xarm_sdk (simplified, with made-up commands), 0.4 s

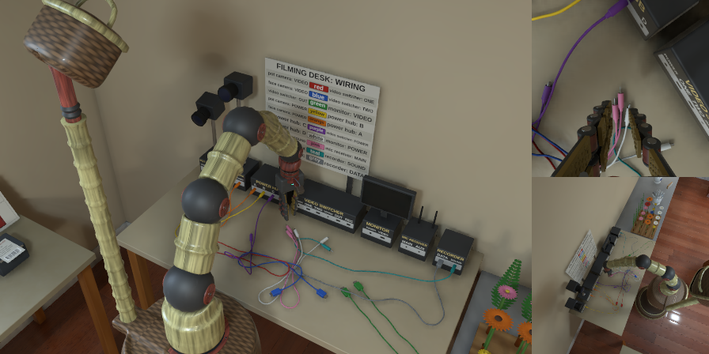R 662 62 955, 0 0 -100, 84 -54 0, 24. Base. Camera -596 -626 2271, 66 41 -63, 52 -85 -1
arm.set_servo_cartesian([662.2, 62.5, 955.0, 179.9, 0.2, 57.3])
arm.set_gripper_position(153)
base.move(0.0, 0.0, 0.0)

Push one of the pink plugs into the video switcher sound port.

arm.set_servo_cartesian([681.3, 88.1, 900.2, 179.9, 0.0, 56.4])
arm.set_gripper_position(95)
base.move(0.1, -0.1, 0.0)
